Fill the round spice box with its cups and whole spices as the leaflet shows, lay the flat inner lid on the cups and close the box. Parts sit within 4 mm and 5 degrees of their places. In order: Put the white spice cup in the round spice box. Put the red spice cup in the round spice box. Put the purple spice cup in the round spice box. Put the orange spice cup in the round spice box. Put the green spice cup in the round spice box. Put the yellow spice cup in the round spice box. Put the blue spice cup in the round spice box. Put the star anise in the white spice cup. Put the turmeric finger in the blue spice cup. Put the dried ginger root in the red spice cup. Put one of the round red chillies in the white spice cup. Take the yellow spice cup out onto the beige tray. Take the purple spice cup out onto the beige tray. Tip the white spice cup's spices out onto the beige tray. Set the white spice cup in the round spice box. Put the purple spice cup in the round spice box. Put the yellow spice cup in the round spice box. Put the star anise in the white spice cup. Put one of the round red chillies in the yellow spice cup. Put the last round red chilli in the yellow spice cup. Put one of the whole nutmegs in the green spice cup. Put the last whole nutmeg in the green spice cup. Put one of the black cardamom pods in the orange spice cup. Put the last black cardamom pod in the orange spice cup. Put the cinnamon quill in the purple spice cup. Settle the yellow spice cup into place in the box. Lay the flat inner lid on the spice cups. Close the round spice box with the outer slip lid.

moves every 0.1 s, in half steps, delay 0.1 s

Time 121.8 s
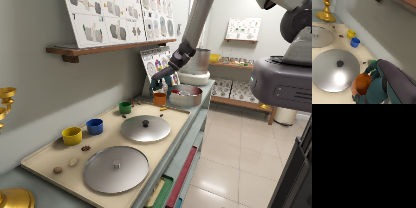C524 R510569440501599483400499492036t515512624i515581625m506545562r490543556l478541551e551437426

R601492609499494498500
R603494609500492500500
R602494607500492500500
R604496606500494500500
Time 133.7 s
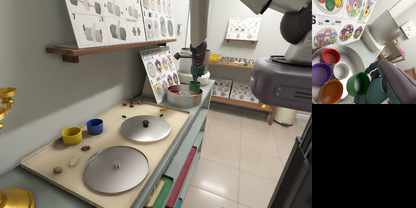C524 R560568490517599498515500599039t515509624i515581625m506545563r490543556l478542551e531447411

hold
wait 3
R501500497
hold
hold
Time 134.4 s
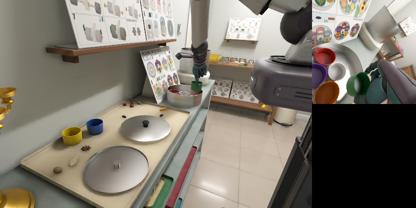C524 R561568491517599497517500598039t515509624i515581625m506545563r490543556l478542551e532448413

hold
R502518499
R503536501
R503552501
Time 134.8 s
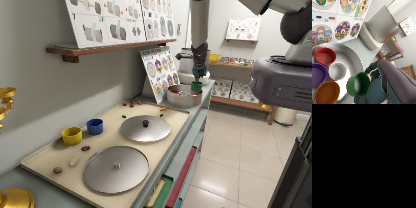C524 R561569490517599497517500598039t515509624i515581625m506545563r490543556l478542551e531448413

R503556503
R503556501
R502554499
R502550499
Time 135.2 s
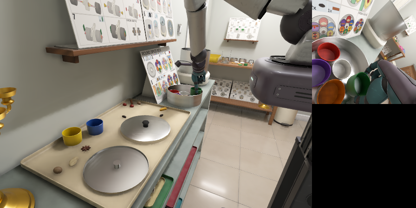C524 R561578491517598497517500598039t515509624i515581625m506545563r490543556l478542551e529456416

R502544499
R502536499
R502526499
R502516499
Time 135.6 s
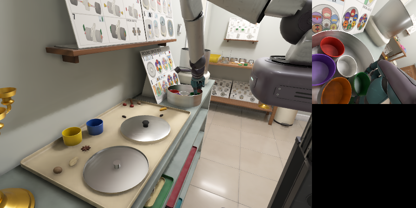C524 R561586491517599497517500598039t515509624i515581625m506545563r490543556l478542551e527463418

hold
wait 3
Rt500508500i501492500
Rt501500500i500499500
Rt500498500i500502500
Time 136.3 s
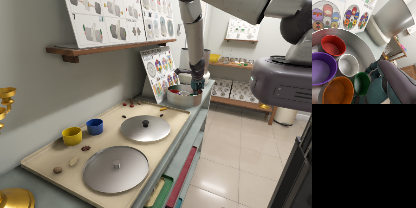C524 R561587491517599497517500598039t515509624i515581625m506545563r490543556l478542551e526465418

Rt500496500i500504500
Rt500493500i500509500m500499503r500499502l500499501
Ri500509500m500499507r500498506l501498505
Rt500498500i500505500m500498508r500499505l500499503
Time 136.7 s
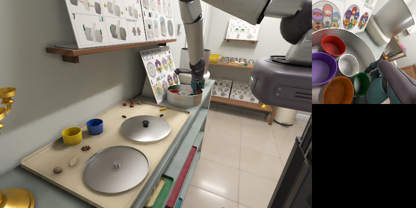C524 R561587491517599497517500598045t515505624i515585626m506545563r490542556l478542551e526465418

Rm500499507r500499503l501498506
R501488497m500500505r500500502
R501466497t500501500r500500502
R488440488r500500502l500500502
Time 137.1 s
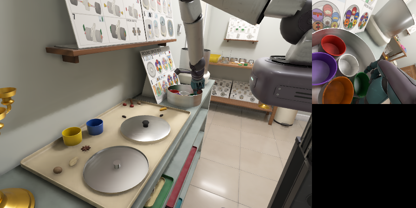C524 R561587491517599497517500598049t515502624i515591626m506543572r490541561l479539557e526465418

R468422473500498500500r500500502
R442424450501494502500r500500502l500500501
R417444430501492502500r500500502
R402466417500490504500r500500502
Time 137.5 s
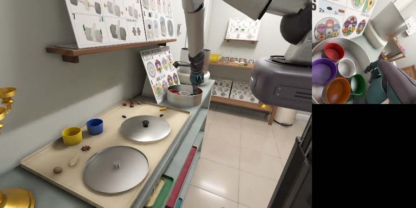C524 R557576488517599497516500599049t515503624i515591626m506544574r490541564l478539559e526455411

R395482412499488503500
R392490409500488504500
R394496408500488504500
R394500408500488504500e484506389
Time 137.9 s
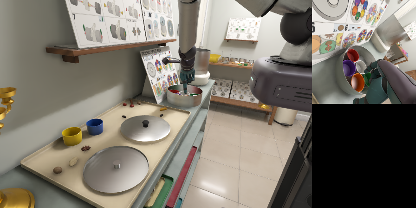C524 R540572474515599499510500599049t515503624i515591626m506544574r490541566l479539559e521452392

R394502408500488504500e491508394
R394502408500488504500
R394502406500488504500
R394502406500488504500
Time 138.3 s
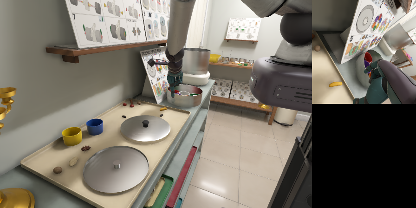C524 R522572459513599500503500600049t515503624i515591626m506544574r490541566l479539559e519454374

R396504405500488504500
R396504405500488504500
R398506404498486505500
R396504405498486505500
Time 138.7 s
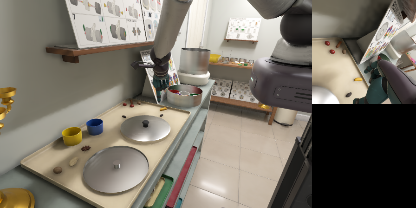C524 R504573444510599501497499600049t515503624i515591626m506544574r490541566l479539559e520457358

R398504404498486505500
R398504404500486504500
R398502404500486504500
R397502407500486504500
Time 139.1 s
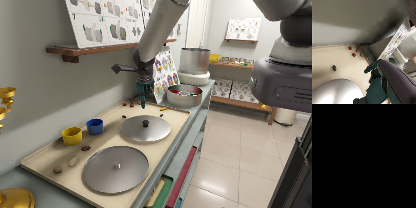C524 R487574428508600501489500599049t515503624i515591626m506544574r490541566l479539559e522460346

R397502407498486505500
R397502407498486505500
R396500405498486505500
R395500407498486505500
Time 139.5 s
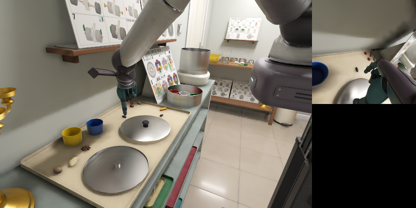C524 R469574413505600501481500598049t515503624i515591626m506544574r490541566l479539559e523465339

R395500407498486505500
R396498409498486505500
R395498407498486505500
R403498415498486505500
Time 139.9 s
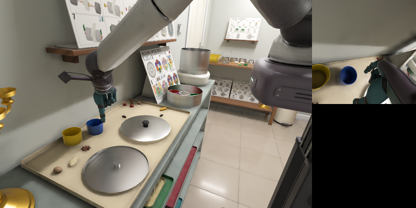C524 R451574398503600501473500596049t515503624i515591626m506544574r490541566l479539559e523471335

R418498428497488503500
R444498451497492503500
R470498474
R489498490
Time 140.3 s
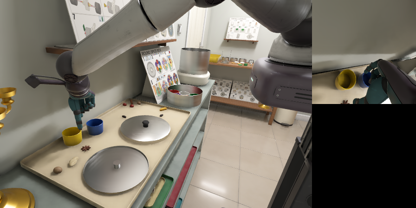C524 R437574385501600500467500594049t515503624i515591626m506544574r490541566l479539559e521477336

hold
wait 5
R503496503
hold
hold
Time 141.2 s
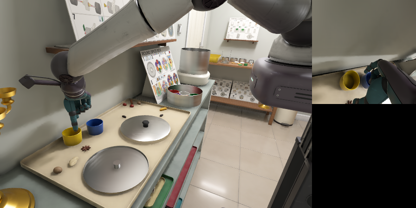C524 R435574384500600500466500594049t515503624i515591626m506544574r490541566l479539559e521478337

hold
hold
R493520508
R480542514
R478558515
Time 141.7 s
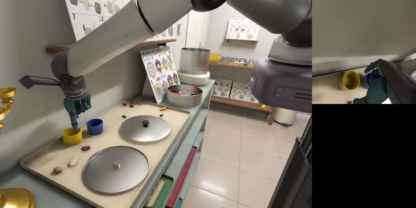C524 R434576384500600500466500594049t515503624i515591626m506544574r490541566l479539559e521479337

R484556512
R492548506
R499536503
R501522502
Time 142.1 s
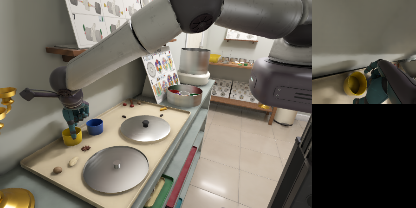C524 R431585386500600500466500594049t515503624i515591626m506544574r490541566l479539559e518488341

R503510501
hold
hold
hold
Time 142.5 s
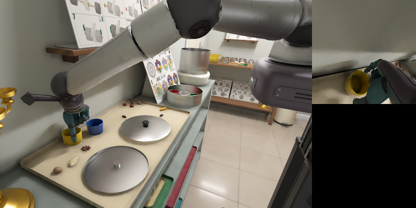C524 R431587386500600500466500594049t515503624i515591626m506544574r490541566l479539559e517490342

Rt500506500i500495500
Rt500512500i500489500
Rt500512500i500489500
Rt501500500i500499500
Rt501503500i501497500
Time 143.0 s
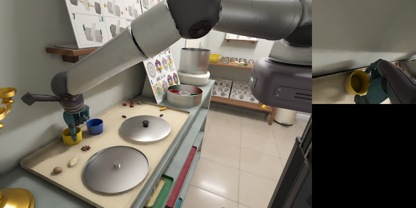C524 R431587386500600500466500594037t515511624i515583626m506544574r490541566l479539559e517490342

Rt500509499i501491499m500500497r500500497l500500498
R503494501t500515499i501486499l501500497
R503476501m500500497
R505454502t501515498i501485498m500500497r500500497l501501497
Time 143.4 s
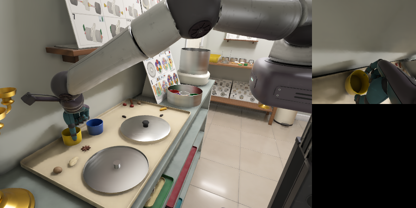C524 R431587386500600500466500594035t515513624i515581625m506544571r490541563l479539557e517490342

R518426511500498500500t501515498m500500497
R535412523i501484498m500500497r500500497l500500498
R566426547500496500500m500500497r500500497l500500498
R592454565500496500500
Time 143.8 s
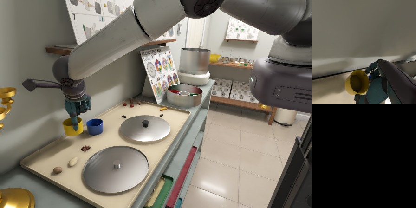C524 R434576388500600500466500594034t515513624i515581625m506544568r490540560l479540555e519481340

R614482579502494499500i502485498m500500497r500501497l500501498
R619498586502494499500
R621506589502494499500
R619508590500494500500m500501498r499501499l500501499
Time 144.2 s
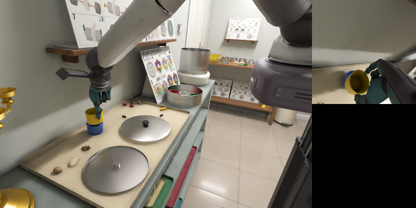C524 R451573401500600500463500593034t515513624i515581625m506544565r491541557l479541552e523467338

R618508593
R617506596500496500500
R613502597500494500500r500501499
R613498600
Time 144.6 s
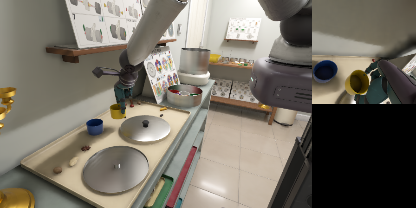C524 R470574416500600500460500592035t515513624i515581625m506545563r490542557l478542552e523459344

R611492601500494500500
R610488603500494500500
R608486604500494500500
R606486605500494500500
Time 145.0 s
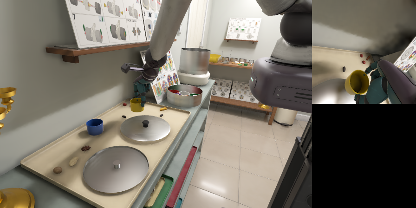C524 R488573432500600500457500590035t515513624i515581625m506545563r490543556l478542551e522451358

R604484606500494500500
R602482607500494500500e521462631
R602482607500494500500e531466633
R602482607498494501500e540470634
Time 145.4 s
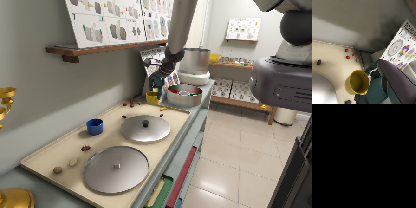C524 R505571449500600501454500589035t515513624i515581625m506545563r490543556l478542551e524444379

R602484607498494501500e552474635
R602484607498494501500e561478632
R602488607500494500500e569482629
R604490606500494500500e575488624
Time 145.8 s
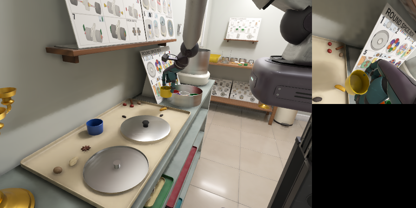C524 R521568467500600500451500587035t515513624i515581625m506545563r490543556l478542551e532440401

R604492606500494500500e582492619
R604494606500494500500e584498611
R606494605500494500500e588504605
R606496605501492502500e591510597
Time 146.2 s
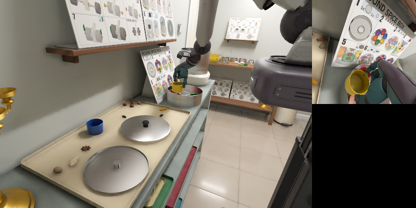C524 R538567484500600500448500585035t515513624i515581625m506545563r490543556l478542551e544438420

R606498605e590516589
R602500601501492502500e585522579
R591500588500494500500
R574502569
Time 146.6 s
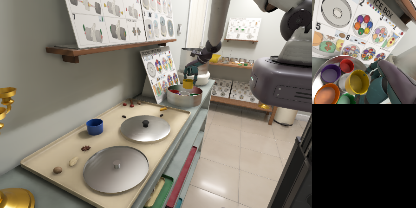C524 R555567501500600500444500583035t515513624i515581625m506545563r490543556l478542551e559440435

R546502543
hold
hold
R504498498
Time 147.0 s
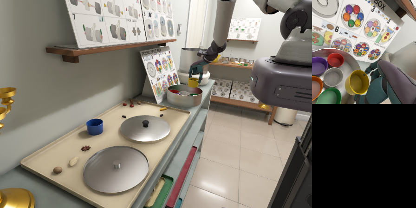C524 R562568509500600500443500582035t515513624i515581625m506545563r490543556l478542551e566443441

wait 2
R501498497
hold
R497498495500498500500
hold
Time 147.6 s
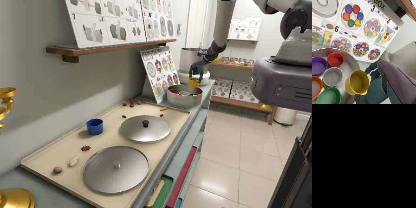C524 R562568509500600500443500582035t515513624i515581625m506545563r490543556l478542551e566443441

hold
hold
hold
R501516497
R501534497
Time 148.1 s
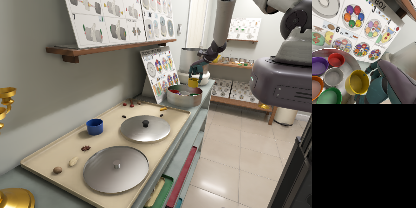C524 R562568508500600500442500582035t515513624i515581625m506545563r490543556l478542551e566443441

R501552497
R502556499
R502556499
R501552497
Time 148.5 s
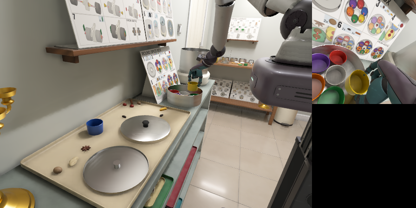C524 R562575508500600500442500582035t515513624i515581625m506545563r490543556l478542551e565448444

R501548497
R501542497
R501536497
R501528497
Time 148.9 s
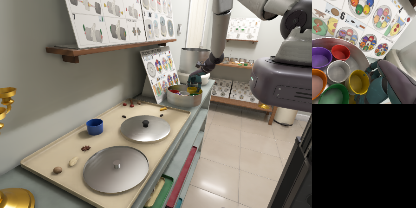C524 R562583508500600500442500582035t515513624i515581625m506545563r490543556l478542551e564455448

hold
hold
hold
hold
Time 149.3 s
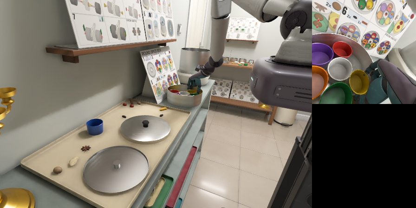C524 R562587508500600500442500582035t515513624i515581625m506545563r490543556l478542551e563458449

R501500497t502512499i501489499
Rt500504500i500496500
Rt500499500i500501500
Rt499497500i500503500
Rt499495500i500505500
